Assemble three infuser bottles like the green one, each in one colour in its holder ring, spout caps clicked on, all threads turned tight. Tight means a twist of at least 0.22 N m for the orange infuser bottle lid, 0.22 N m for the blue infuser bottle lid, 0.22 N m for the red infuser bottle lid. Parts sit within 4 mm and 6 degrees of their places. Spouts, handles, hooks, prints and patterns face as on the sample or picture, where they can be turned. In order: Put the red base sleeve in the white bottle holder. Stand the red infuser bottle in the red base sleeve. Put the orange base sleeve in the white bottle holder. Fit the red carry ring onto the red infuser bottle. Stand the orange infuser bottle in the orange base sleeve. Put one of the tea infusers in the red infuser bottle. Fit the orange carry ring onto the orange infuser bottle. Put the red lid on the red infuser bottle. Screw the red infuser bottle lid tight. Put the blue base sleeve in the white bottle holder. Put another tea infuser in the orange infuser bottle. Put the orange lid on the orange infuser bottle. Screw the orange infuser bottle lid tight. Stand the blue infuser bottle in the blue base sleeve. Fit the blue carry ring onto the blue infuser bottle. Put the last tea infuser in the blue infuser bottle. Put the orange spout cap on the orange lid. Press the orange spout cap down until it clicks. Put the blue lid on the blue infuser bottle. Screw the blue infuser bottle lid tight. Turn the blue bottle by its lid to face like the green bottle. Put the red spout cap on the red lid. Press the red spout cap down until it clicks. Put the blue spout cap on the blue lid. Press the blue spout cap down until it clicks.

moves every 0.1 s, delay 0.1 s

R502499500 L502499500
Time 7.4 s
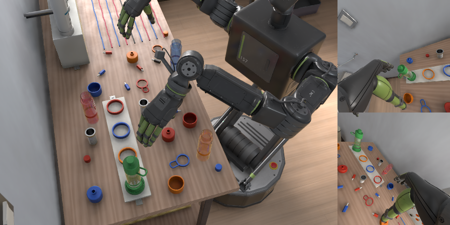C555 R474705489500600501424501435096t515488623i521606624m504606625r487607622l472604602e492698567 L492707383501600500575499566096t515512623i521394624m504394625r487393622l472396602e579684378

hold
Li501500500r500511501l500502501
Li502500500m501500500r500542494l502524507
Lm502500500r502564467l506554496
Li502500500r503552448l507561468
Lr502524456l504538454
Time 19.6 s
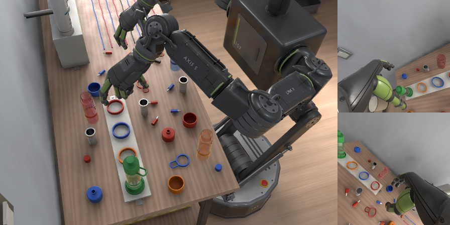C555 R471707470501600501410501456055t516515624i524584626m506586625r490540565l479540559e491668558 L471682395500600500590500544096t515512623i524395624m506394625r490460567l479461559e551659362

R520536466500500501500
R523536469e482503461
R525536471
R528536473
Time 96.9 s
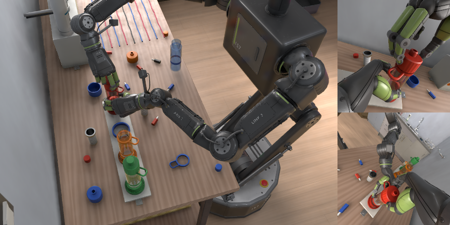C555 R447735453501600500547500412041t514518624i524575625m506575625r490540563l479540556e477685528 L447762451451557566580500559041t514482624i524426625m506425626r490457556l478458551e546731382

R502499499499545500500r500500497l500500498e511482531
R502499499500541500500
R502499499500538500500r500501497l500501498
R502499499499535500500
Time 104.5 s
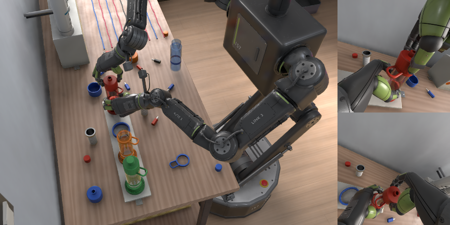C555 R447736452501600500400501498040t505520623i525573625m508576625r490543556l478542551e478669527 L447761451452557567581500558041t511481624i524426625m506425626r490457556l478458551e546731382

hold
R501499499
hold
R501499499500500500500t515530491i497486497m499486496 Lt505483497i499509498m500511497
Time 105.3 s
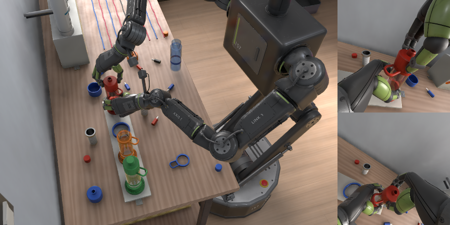C555 R447736453501600500402501479042t518519624i524576625m506575625r490543556l478542551e479670532 L447762452453557567582500558044t512483624i525425625m507423627r490457556l478458551e546731382

R501499500500492500500t501518497m499494499 L502500499t501510500i499490500m500490499r500502504l500502504
R501499499500490500500t496517497m500496499 Lt502508500m500493499l500501503
R501499500500483500500t495516497i500489498 L501499500t502504500i500495500m500497499r500502507l501502506
R501499501500477500500t496516497m501497499 Lr500500504l500501503
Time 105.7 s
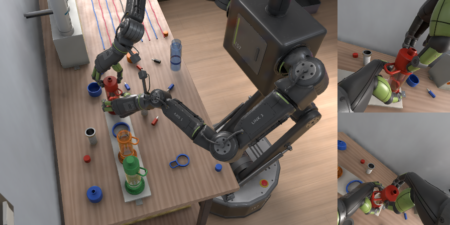C555 R447736453501600500407501464042t521518625i523576625m505573625r490543556l478542551e480670536 L447762451452557567581500559062t513492624i524415625m506414626r490459559l478459554e546731382

R501499500500484500500 Lr500500502l500500503
Lt501500501r500500502l500500502
R502499499500499500500t499515497i499490499m500495499
Lr500500502
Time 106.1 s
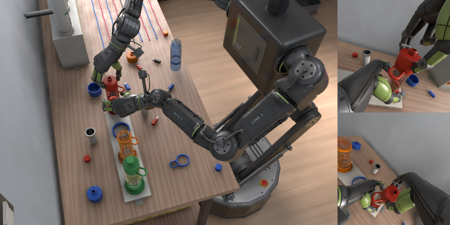C555 R447736453501600500415501447042t518518624i524576625m506575625r490543556l478542551e481671540 L447762451452557567581500559062t514492624i524415625m506415625r490459563l478460558e546732382

Rt499515497 Lr500500502l501500501
R501499500t499515497
hold
R501499500 Lr500501501l500500501
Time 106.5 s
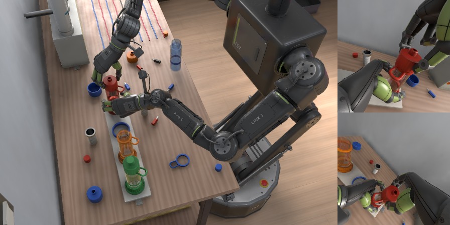C555 R447736453501600500415501447042t516518624i523576626m506575625r490543556l478542551e481671540 L447762451452557567581500559061t515492625i524415625m506415625r490459565l479460559e546732382

R500499501500501500500t500511498i500493499m500496499
Rt500504500i500498500m500499500
R501500500t500499500i500501500m500501500
R501499500t500497500i499504500m500503500
Rt500496500i500505500m500505500
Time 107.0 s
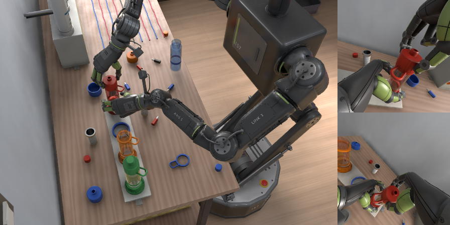C555 R447736454501600500415501448044t516517625i524577626m506576625r490543556l478542551e481672540 L447762451452557567581500559061t515491625i524415625m506415625r490460566l479461560e546732382

Rt500493500i500507500m500508500r500498504l501498504
Ri500504500m500505500l500499503
R502498499t499497500r500498507l501498506
Rl500500503
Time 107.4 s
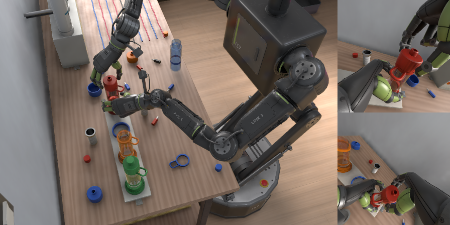C555 R446736454501600500415501448057t516511624i524584626m506583625r490541559l478540554e481672540 L447762451452557567581500559061t515491625i524415625m506415625r490460566l479461560e546732382

Rl500500503
Rr500500502l500500502
R501494500r500500502 L503496497
R501485500500501500500r500500502 L508491492
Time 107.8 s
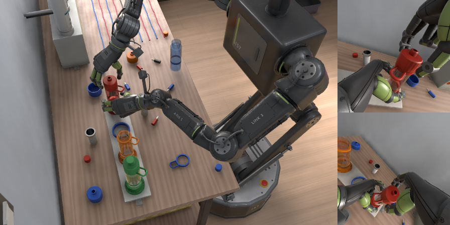C555 R447736454501600500415501448058t515510624i523584626m506583625r490541564l478540557e481672540 L447762451452557567581500559061t515491625i524415625m506415625r490460566l479461560e546732382

R498480502r500500502l501500501e503489502 L513486485
R493481507500501500500 L518482478500497500500
R486496514500502501500t500496500i500504500m501504500 L523483475500493500500e515499479
R479519521500503501500l500499501 L528488475500487500500e519507484
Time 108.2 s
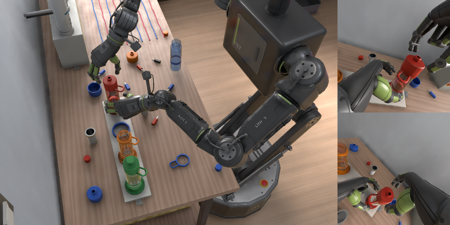C555 R445729455501600500414501449058t515510624i523584626m506583625r490540566l479540559e483668542 L452757445451557566580500560061t515491625i524415625m506415625r490460566l479461560e550730375

R475535524500503500500t500497500 L531492475500484500500e521512489
R476541524500502500500 L533495476500483500500e521513492
R477541523500502500500 L534497475500482500500e520513494
R479542522500503501500 L535498475500482500500e519513496
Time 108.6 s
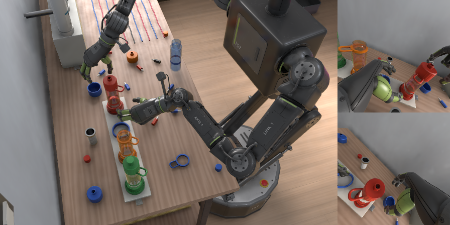C555 R434742465501600499412501452065t515507624i523587626m507587625r490540566l479539560e483675546 L464753434438557553565500576061t515491625i524415625m506415625r490460566l479461560e559734369

R482539519500503501500 L535499476500482500500e518512498
R485535515 L534500477500482501500e517512500
R489528510500502501500 L531501478500484500500e515511500
R494521506 L528501481500486500500e512509501
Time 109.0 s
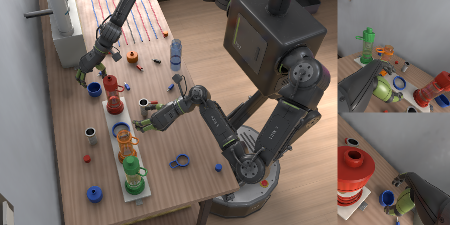C555 R425760473501600499410501455065t515506624i523587626m507587625r490540566l479539560e482683546 L479753423425557534542501591061t515491625i524415625m506415625r490460566l479461560e567739368

R498511502 L522500485500488500500
L516501490500492500500
L509501494500495500500
R502499500 L505500498
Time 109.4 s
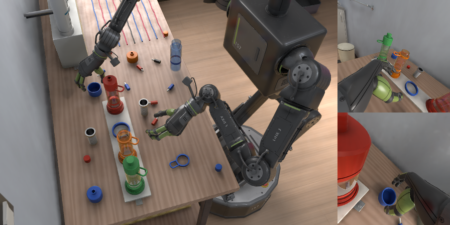C555 R423766475501600499410500457065t515506624i523587626m507587625r490540566l479539560e482686545 L488753416421557521526501596061t515491625i524415625m506415625r490460566l479461560e572743368

L502499500
hold
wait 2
R501502499
R501506499t500502500i500498500m500499501
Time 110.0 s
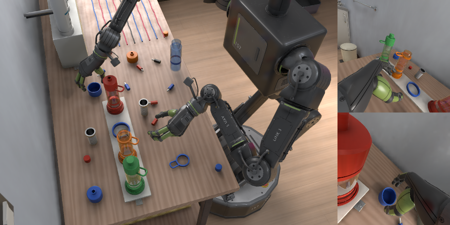C555 R423766475501600499410500457065t515506624i523587626m507587625r490540566l479539560e482686545 L489753415420557520524501597061t515491625i524415625m506415625r490460566l479461560e572743369

R501509499t500505500i500499500m500498500r500500499l500500499
R501509500i500497500m500495500r499500500
R501507500t500504500i500497500m500495500
R501504500500500500500t500504500i500497500m500495500
